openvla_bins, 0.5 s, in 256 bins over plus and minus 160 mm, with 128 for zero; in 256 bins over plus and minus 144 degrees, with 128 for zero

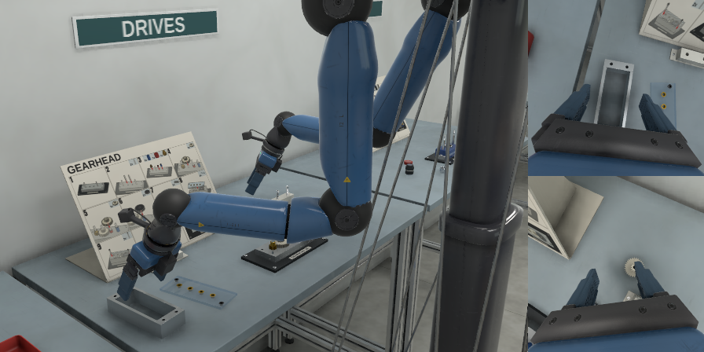R -38 30 1703, -47 83 31, 5 -33 94, 64. L -256 224 1156, -38 73 57, 60 -27 75, 88. Base. Camera 677, -1 -94 -33

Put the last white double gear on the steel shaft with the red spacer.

121 134 160 128 132 131 175 128 128 128 128 128 128 238 128 128 128
